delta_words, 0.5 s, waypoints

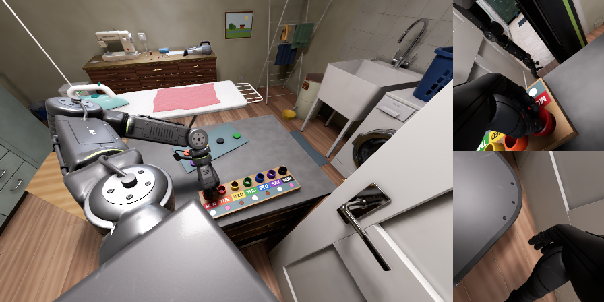R 168 1007 -281, -31 87 -39, 67 48 57, 81, tips 13 -10 103, 18 89 104, 3 90 105, -11 90 102, -24 88 86. L -73 514 277, 0 100 0, -40 0 92, 8, tips 13 -27 105, 20 -48 106, 5 -48 105, -8 -34 55, -18 -33 50. Base. Head 48 47. Camera 1362, 0 73 68, 100 0 0

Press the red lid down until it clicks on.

R near 1t500500500i500500500r500500500 L left 1 down 16 tipaway 0 close 8t501483496i498511498m500510498r500500498l500500499 B500500500
